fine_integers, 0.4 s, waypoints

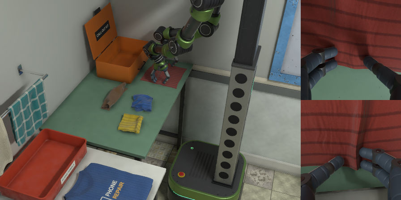R 396 -295 16, 2 -4 -100, 100 1 2, 25, tips 0 -20 143, 12 22 145, -12 22 145. L 391 -82 17, 3 0 -100, -100 0 -3, 41, tips 0 29 145, 12 -29 146, -12 -29 146. Base. Camera -241 1843 1401, 27 -75 -60, -94 -35 1
39621,-29482,1591,21847,21952,-173,2464,0,-1963,14324,1151,2174,14510,-1152,2249,14539,39099,-8174,1749,-22144,22045,-336,4131,0,2902,14472,1152,-2945,14595,-1152,-2933,14603,0,0,0

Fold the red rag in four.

39533,-29470,1496,21847,21952,-176,3973,0,-2751,14586,1151,2814,14691,-1152,2557,14646,39021,-8129,1624,-22129,22026,-357,928,0,1578,14166,1151,-1804,14387,-1152,-1758,14395,0,-8,-2
